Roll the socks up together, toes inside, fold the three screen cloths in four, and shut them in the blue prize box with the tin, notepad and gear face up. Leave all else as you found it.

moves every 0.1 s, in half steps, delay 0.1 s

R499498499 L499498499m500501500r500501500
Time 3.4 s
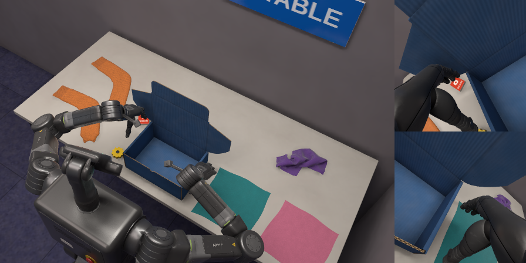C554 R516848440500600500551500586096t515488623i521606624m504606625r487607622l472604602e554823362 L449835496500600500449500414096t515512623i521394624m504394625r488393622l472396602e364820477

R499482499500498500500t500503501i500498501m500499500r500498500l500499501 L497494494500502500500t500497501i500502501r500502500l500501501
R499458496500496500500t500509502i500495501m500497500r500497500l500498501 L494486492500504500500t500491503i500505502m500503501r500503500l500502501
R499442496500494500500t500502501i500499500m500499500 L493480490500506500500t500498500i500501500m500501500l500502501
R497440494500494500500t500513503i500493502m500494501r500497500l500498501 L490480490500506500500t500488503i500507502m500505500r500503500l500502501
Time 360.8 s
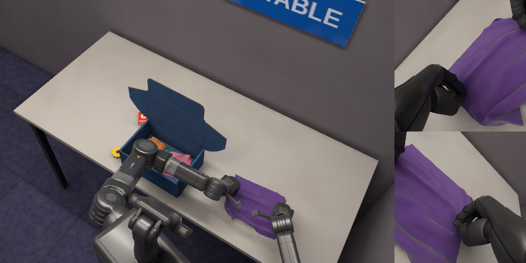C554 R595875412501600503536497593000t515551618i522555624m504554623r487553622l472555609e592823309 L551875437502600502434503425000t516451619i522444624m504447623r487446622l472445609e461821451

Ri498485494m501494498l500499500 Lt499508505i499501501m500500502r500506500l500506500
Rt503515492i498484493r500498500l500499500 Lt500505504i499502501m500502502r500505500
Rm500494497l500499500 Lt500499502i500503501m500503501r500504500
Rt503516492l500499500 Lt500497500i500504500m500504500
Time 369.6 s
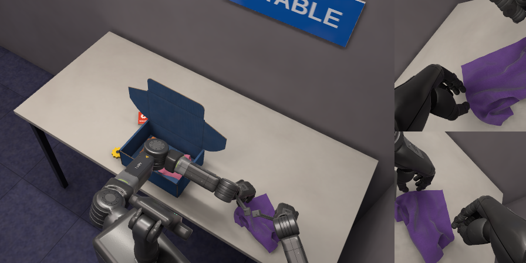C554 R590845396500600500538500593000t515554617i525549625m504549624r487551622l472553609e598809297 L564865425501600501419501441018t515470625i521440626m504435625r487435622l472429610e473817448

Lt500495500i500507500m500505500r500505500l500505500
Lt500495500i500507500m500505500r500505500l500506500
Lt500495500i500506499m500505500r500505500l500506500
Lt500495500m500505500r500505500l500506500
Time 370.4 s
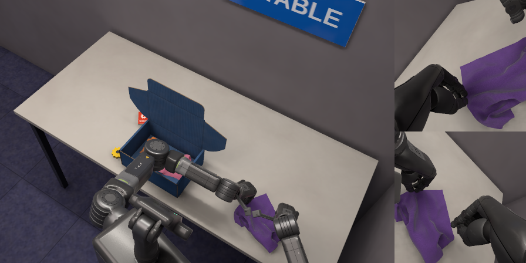C554 R591845395500600500538500593000t514552617i526551626m503548624r487552622l472554609e598809296 L566865425501600501418502443006t515464625i521444625m504443625r487442622l473439610e474817448

R518500496t494478505i502512502m499512502r500508500l501506500 L530498513500514500500t500506500i500493500m500494500r500494500l500495500
R517500497t495484503i501511501l500506500 L530498513500514500500t500504500i500496500m500496500r500496500l500497500
R517500497500502500500t500491501i500510500m501507500r500507500l500507500 L527498513500514500500t500508500i500492500m500492500r500492500l500493500
R516500496501502499500t502497501i499507499m501504500r500504500 L525498511500514497500t500503500i500497500m500497500r500497500l500497500e513488499
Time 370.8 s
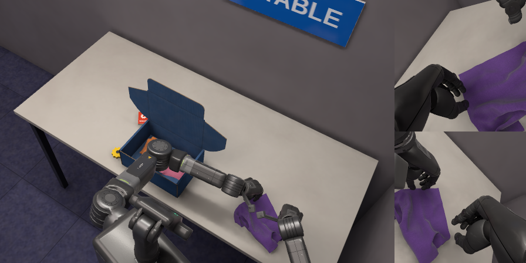C554 R595846395500600500539500592015t509530622i526560628m503561626r487560622l472562609e598809295 L572865428501600501412501452018t515470625i521437625m504437625r487436622l473434610e476815447

R517500494501502499500t503495501i499510500m501506500r500506500l500507500 L523498511500514497500t500507500i500493500m500493500r500493500l500493500
R518500496501502499500t503498501i499504499m500503500r500503500l500504500 L521498510501512499500t500503500i500497500m500497500r500497500l500497500
R518500496t502495501i499505499m500506500r500506500l500506500 L521500510500512500500t500508500i500492500m500493500r500493500l500492499
R518502496501502501500i498502499m500504500 L521500510500512500500t500509500i500491500m500491500r500491500l500491499
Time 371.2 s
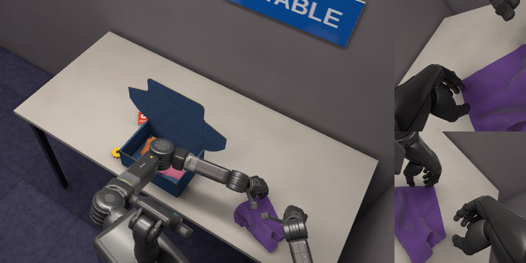C554 R599846394501600501540499592026t512526624i525567627m503567626r487566622l472569609e598809293 L577866430501600501408501460030t515476625i521431625m504430626r487430622l473428609e479813446

R520504494500504500500t501495500i498505499m500506499r500506500l500506500 L521504510499512499500t500508500l500492500
R520504494500506500500t501497500i498503499 L518510510500510497500
R518506496501506499500t501495501i498505500m500505500r500505500l500505500 L517516508501510499500l500499500
R520506497501506499500t501496500i499504500r500504500 L514518506500510500500
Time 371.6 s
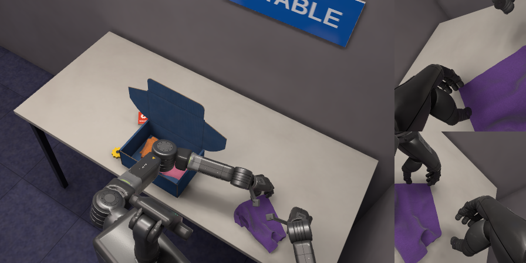C554 R603848393501600502543498590037t513521624i522573626m503573625r487573622l472575609e597809292 L582868432502600501406502467046t515483625i521423625m504423626r487422622l472420609e481814445

R518506496500504500500t501495500i499505500m501505500r500505500l500505500 L511518506500510500500
R516504496500504500500t501497500 L506518506
R511504497 L500516503500504497500
R510502499 L497514500
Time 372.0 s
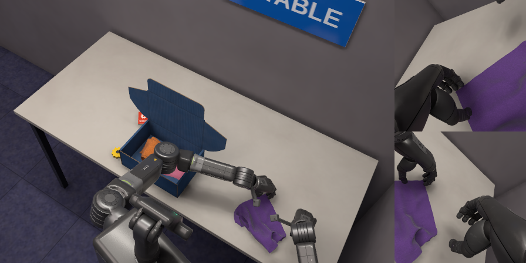C554 R607849392501600502545498589046t514516624i521577626m504578625r487577622l472580609e597810291 L584872433502600500404502472046t515483625i521423625m504423626r487422622l472420609e482815444

R508502500500502500500 L497514500500500500500
R506502500 L497512500
R503500500 L499508499
R501498499499502499500
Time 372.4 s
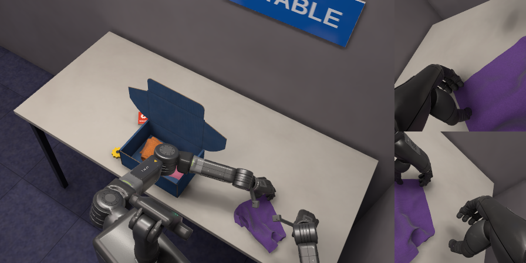C554 R609850392500600502546498589047t515516624i521578626m504578625r487578622l472580609e597810291 L584874433502600500404502472046t515484625i521423625m504423626r487422622l472420609e482817443

R500498500 L497504500
hold
hold
Lt501495500i500502500m500501500r500505500l500505500
Lt501485498i499507499m500504499r500506500l500506500
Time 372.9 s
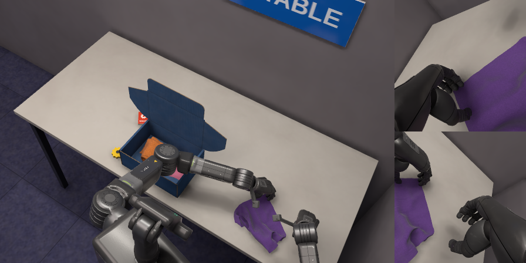C554 R609850392501600501547499588047t515516624i521578626m504578625r487578622l472580609e597810292 L584874433502600500404502472046t515484624i521423625m504423626r487422622l472420609e482817443

Lt502475495i499512498m500507498l500505500
Lt502476494i499512498m500508498r500504500l500504500
Lt502483495i500510498m500507499r500505500l500505500
Lt500497500i500505500m500505500r500506500l500506500
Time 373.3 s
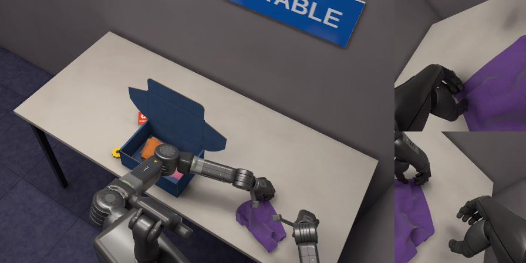C554 R610850392501600501547499588047t515516624i521578626m504578625r487578622l472580609e597810292 L584875433502600500404502472012t517460620i520435623m504430624r487429622l472427609e482817443

Lt499505503i500500501r500506500l500506500
Lt499508503m500502501r500505500l500505500
Lt499507502m500501501r500504500
Lt499506502i500497501m500499501r501500500l501500500
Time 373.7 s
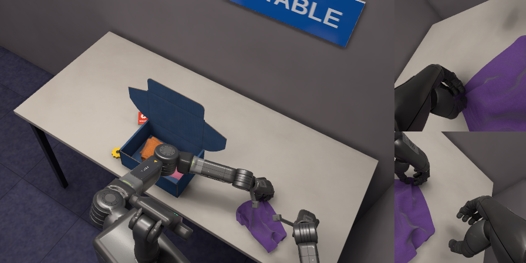C554 R609850392501600501547499588047t515516624i521578626m504578625r487578622l472580609e597810291 L584875433502600500404502472012t516463622i520438624m504434624r487436622l472434609e482817443

Lt499509502i501495501m500497501r500496500l500496500
Lt499510502i501493501m500496501r500493500l500493500
Lt500510502m500496501
Lt500510502i500495501m500497501
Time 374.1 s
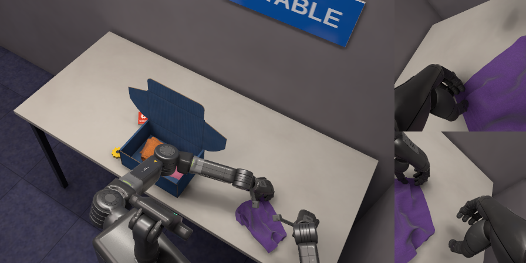C554 R609850392501600501547499588047t515516624i521578626m504578625r487578622l472580609e597810291 L584875433502600500404502472022t515470623i521433625m504432625r487432622l472430609e482817443

Lt500505502i500500501m500501501r500501500l500501500
Lt500498500i500501500m500501500r500505500l500505500
Lt501491498i500505499m500502499
Lt501489498i500505499m500503499r500505500l500505500
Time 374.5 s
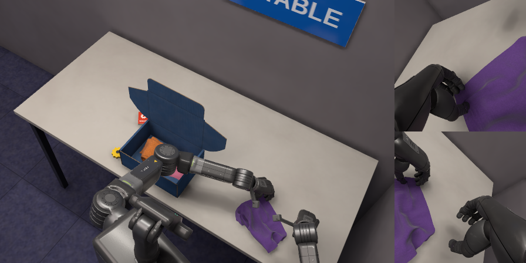C554 R609850392501600501547499588047t515516624i521578626m504578625r487578622l472580609e597810292 L584875433502600500404502472023t515470624i521432625m504432625r487434622l472432609e482817443

Lt501489497i500505499m500503499
Lt501484495i499508498m500505499
Lt501483493i499510497m500506498r500501500l500502500
Lt502482491i499512496m500507498r500502500
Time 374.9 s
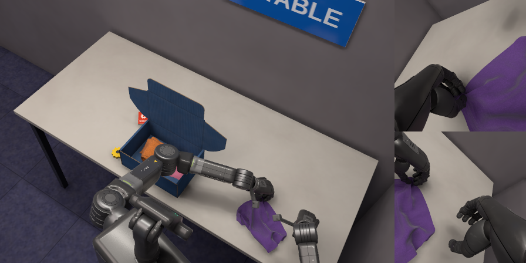C554 R609850392501600501547499588047t515516624i521578626m504578625r487578622l472580609e597810292 L584875433502600500404502472000t516453619i520440623m504438623r487437622l472435609e482817443

Lt502487494i500510497l500502500
Lt502485493i500512496m500505499r500502500l500502500
Lt502484492i500513496r500502500l500502500
Lt502483492i499514496m500505499r500503500l500502500
Lt502483491i499515495l500502500
Lt502482491m501505499r500502500l501503500
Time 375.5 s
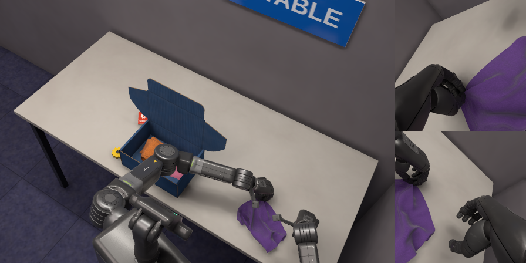C554 R609850392501600501547499588047t515516624i521578626m504578625r487578622l472580609e597810291 L584875433502600500404502472000t516452620i520439624m504442623r487442622l472440609e482817443

Lt502481490i500516494m501505498r500502500
Ll500502500
Lt502481490m500506498r500502500
Li499517494
Ll500501500
Lt502480489m500505498
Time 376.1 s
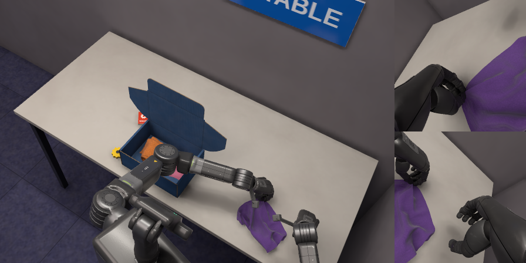C554 R609850392501600501547499588047t515516624i521578626m504578625r487578622l472580609e597810292 L584875433502600500404502472000t517452620i522439625m504445623r487444622l472442609e482817443

Li498517494r500501500l500501500
Lt502485492i498515494l500501500
Lm501505498
Lr500501500l500501500
Lt503484491i499516494m501506498
hold
